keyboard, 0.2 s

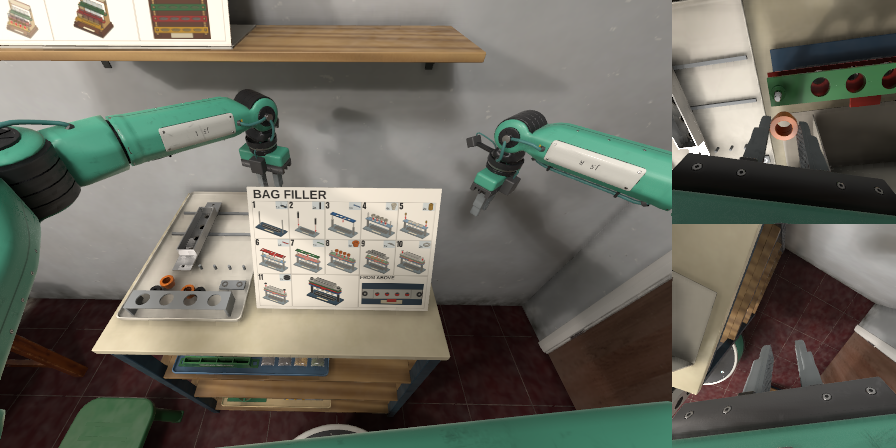R 370 471 511, 0 100 1, 80 0 60, 27. L -170 451 563, 0 100 0, 95 0 -32, 32. Base. Camera 629, 0 72 69, 100 0 0

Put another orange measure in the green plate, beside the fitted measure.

L> d43 f1 w3 e8 x32
